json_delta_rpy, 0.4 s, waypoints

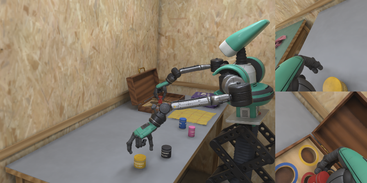R 615 -44 91, 0 0 -100, 92 39 0, 20, tips 15 27 124, 24 58 125, 6 66 125, -10 43 56, -22 42 51. L 271 725 90, 0 -1 -100, -65 -76 1, 83, tips 15 2 125, 23 -96 125, 6 -96 125, -10 -40 66, -21 -40 60. Base. Camera -377 1721 690, 54 -80 -26, -82 -57 2

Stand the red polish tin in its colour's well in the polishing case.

{"right": {"position": {"x": 1.6, "y": 0.2, "z": -2.9}, "rotation": {"roll": 0.4, "pitch": 0.2, "yaw": 0.0}, "grip": 0.06, "thumb": {"thumb_x": 0.7, "thumb_y": 16.1, "thumb_z": -4.2}, "index": {"index_x": -1.2, "index_y": -4.6, "index_z": -1.7}, "middle": {"middle_x": 0.1, "middle_y": -10.9, "middle_z": -4.5}, "ring": {"ring_x": -0.3, "ring_y": -0.5, "ring_z": -0.2}, "little": {"little_x": 0.5, "little_y": -0.4, "little_z": 0.3}}, "left": {"position": {"x": 0.0, "y": 0.1, "z": 0.3}, "thumb": {"thumb_x": 0.1, "thumb_y": -0.1, "thumb_z": 0.0}, "index": {"index_x": 0.0, "index_y": 0.1, "index_z": 0.0}, "middle": {"middle_x": 0.2, "middle_y": -0.2, "middle_z": 0.7}, "ring": {"ring_x": 0.0, "ring_y": 0.8, "ring_z": -0.7}, "little": {"little_x": 0.2, "little_y": 0.0, "little_z": 0.1}}}
